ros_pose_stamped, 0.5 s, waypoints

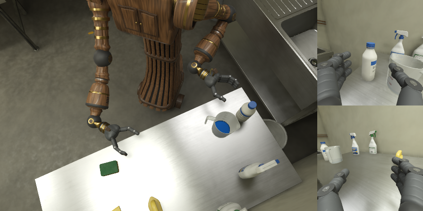R 671 123 1018, 17 98 0, 98 -17 1, 103, tips 0 -61 145, 23 60 147, 0 59 146, -23 59 147. L 241 521 1059, 34 94 0, 94 -34 0, 91, tips 0 56 145, 23 -54 147, 0 -53 147, -23 -53 147. Camera 820 395 2191, -31 -17 -94, -36 93 -5
right_pose: {position: {x: 0.6713, y: 0.1229, z: 1.0178}, orientation: {x: -0.540, y: -0.457, z: -0.544, w: 0.452}}
right_gripper: {position: 0.1028}
right_thumb: {thumb_x: 0.0000, thumb_y: -0.0611, thumb_z: 0.1447}
right_index: {index_x: 0.0230, index_y: 0.0596, index_z: 0.1467}
right_middle: {middle_x: 0.0000, middle_y: 0.0593, middle_z: 0.1464}
right_ring: {ring_x: -0.0230, ring_y: 0.0594, ring_z: 0.1468}
left_pose: {position: {x: 0.2413, y: 0.5208, z: 1.0589}, orientation: {x: -0.578, y: -0.407, z: -0.580, w: 0.405}}
left_gripper: {position: 0.0913}
left_thumb: {thumb_x: 0.0000, thumb_y: 0.0556, thumb_z: 0.1449}
left_index: {index_x: 0.0230, index_y: -0.0539, index_z: 0.1466}
left_middle: {middle_x: 0.0000, middle_y: -0.0534, middle_z: 0.1468}
left_ring: {ring_x: -0.0230, ring_y: -0.0534, ring_z: 0.1469}

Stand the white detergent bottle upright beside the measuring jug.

finished: true
